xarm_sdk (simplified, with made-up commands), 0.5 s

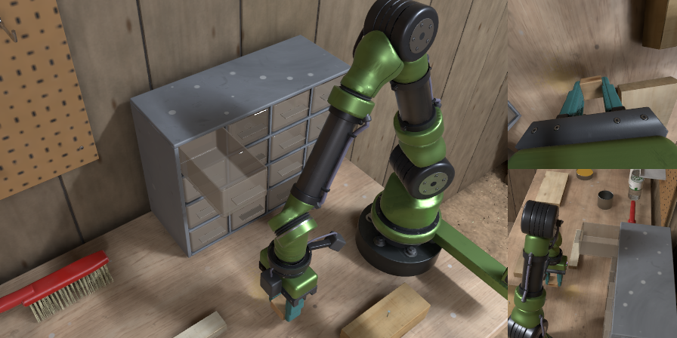R 296 -6 41, 0 0 -100, 0 100 0, 35. Camera 632 346 829, -43 -58 -69, -81 59 1
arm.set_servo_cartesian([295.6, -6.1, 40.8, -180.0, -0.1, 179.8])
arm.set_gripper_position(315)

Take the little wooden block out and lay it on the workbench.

arm.set_servo_cartesian([296.2, -7.1, 15.1, -179.9, 0.2, 179.8])
arm.set_gripper_position(1)
